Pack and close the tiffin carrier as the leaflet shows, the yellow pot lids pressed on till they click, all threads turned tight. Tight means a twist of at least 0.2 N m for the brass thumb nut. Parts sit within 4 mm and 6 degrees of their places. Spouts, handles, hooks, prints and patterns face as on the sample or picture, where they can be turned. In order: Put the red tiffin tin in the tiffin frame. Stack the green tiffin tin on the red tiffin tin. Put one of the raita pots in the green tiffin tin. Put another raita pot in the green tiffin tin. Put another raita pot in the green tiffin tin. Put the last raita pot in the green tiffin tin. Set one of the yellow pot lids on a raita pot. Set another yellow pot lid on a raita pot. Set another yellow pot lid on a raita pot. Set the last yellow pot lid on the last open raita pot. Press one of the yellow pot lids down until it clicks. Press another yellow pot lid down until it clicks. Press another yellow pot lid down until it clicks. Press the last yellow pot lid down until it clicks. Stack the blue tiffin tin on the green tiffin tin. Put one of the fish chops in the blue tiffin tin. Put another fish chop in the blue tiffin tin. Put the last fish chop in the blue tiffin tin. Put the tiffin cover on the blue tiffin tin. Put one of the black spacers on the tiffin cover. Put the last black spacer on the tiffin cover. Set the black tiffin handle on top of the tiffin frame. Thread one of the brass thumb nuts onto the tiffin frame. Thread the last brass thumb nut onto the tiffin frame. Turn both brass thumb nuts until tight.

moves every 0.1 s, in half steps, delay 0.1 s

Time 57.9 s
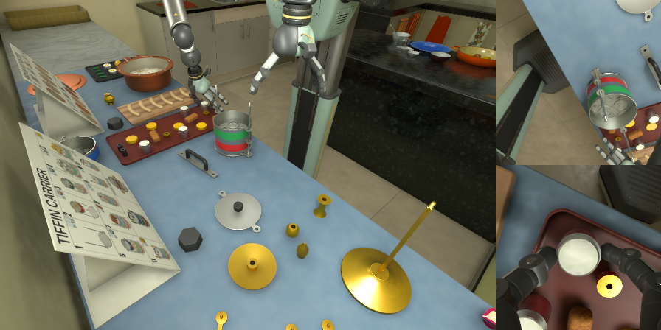C542 R457634511510597524593500463038t500471645i523603629m500527647r477602629e428519547 L527563400500600500401500484126t500586639i523416640m500416640r477416640e599471390

R503490501t500505499i500494505m500493499r500495504
R501480502m500494499
R503462501i500495503r500494504
R505444497500498500500i500495504r500494504
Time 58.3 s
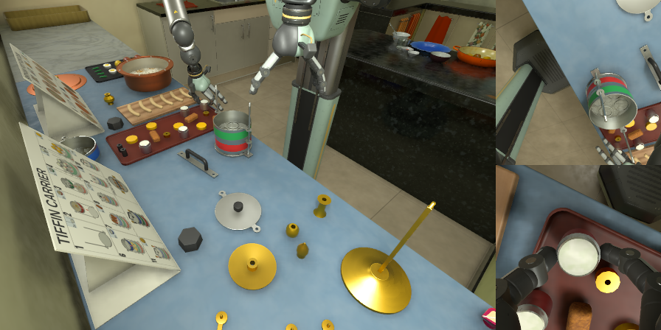C542 R457631511509597524593500463036t500472645i523597634m500526647r477598633e428518547 L527563400500600500401500484126t500585639i523416640m500416640r477416640e599471390

R512424484500494500500i500495503r500494504
R518410474500492500500e505448479
R527406461500490500500e508430460
R531412452502488499500e515426440
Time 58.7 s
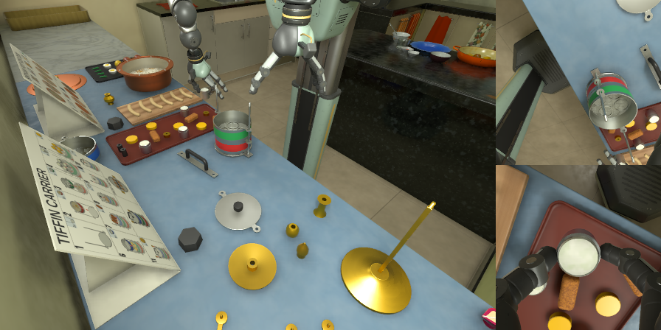C542 R460614507508597524595500467036t500472645i523591638m500526647r477592637e428509547 L527563400500600500401500484126t500586639i523416640m500416640r477416640e599471390

R537416442502486499500e522422430
R541422440500486500500e529426430
R542428435500488500500e531440431
R545434431500488500500e540442427
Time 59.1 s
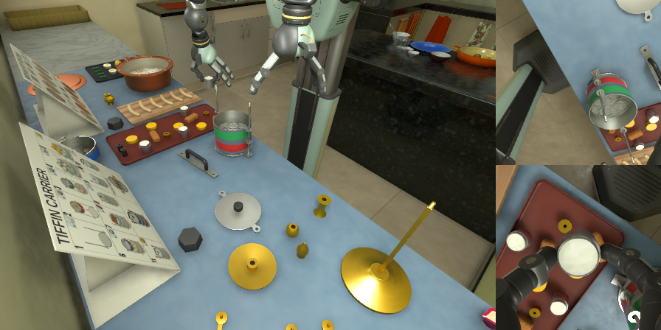C542 R467597494505597525597501477036t500472645i523591638m500526647r477591638e432492534 L527563400500600500401500484126t500585639i523416640m500416640r477416640e599471390

R547440427500488500500e549438422
R548446425500488500500e552452423
R553454420499486498500e550472424
R553466417499486498500e552484423
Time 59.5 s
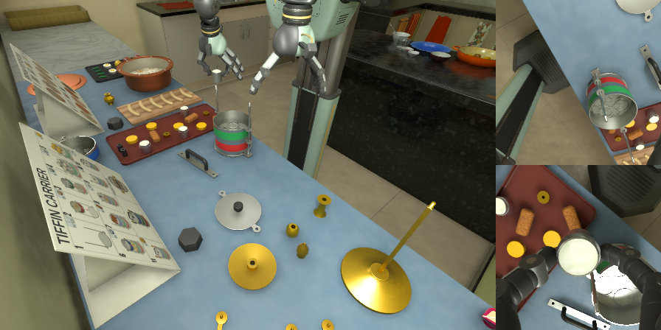C542 R478584478503597526599501486036t500472645i523591638m500526647r477591638e442480518 L528563400500600500401500484126t500586639i523416640m500416640r477416640e599471391

R551482421500488500500e554494422
R547500427500490500500e553506424
R539522441499490498500e543518436
R529542457497492499500
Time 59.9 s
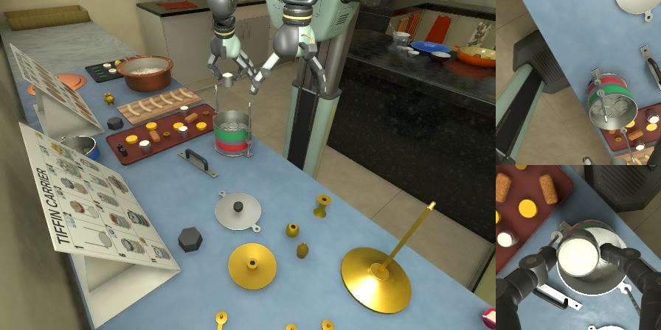C542 R489582460501596526600500496036t500472645i523591638m500526647r477591638e454478501 L528563400500600500401500484126t500585639i523416640m500416640r477416640e599471390

R516564475498496501500
R507578492
R502574499
R499562503
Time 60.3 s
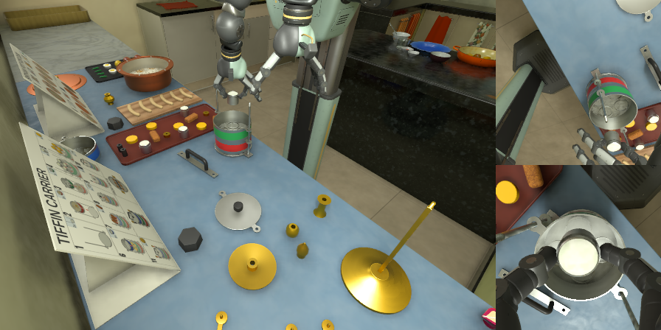C542 R492597455500596527600500498036t500472645i523591638m500526647r477591638e458487491 L528563400500600500401500484126t500585639i523416640m500416640r477416640e599471391

R502542504
R501524506
R500510504e496518497
hold
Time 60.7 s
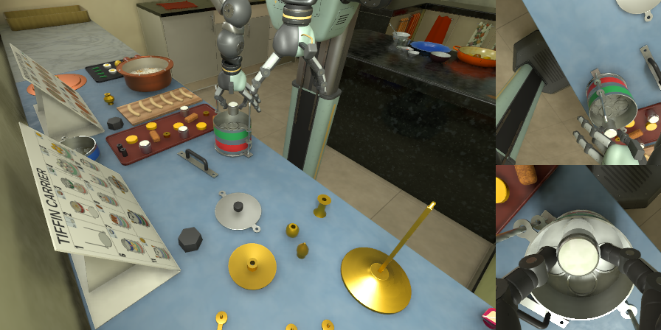C542 R492605455500597526600500498036t500472645i523591638m500526647r477591638e458494489 L528563400500600500401500484126t500586639i523416640m500416640r477416640e599471391

hold
hold
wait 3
R500498504
hold
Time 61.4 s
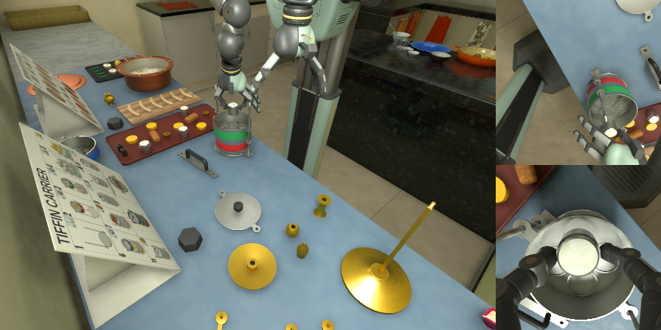C542 R492605455500597526600500498036t500472645i523591638m500526647r477591638e458495489 L528563400500600500401500484126t500586639i523416640m500416640r477416640e599471390

hold
hold
R500510504
R499524507
R499540507
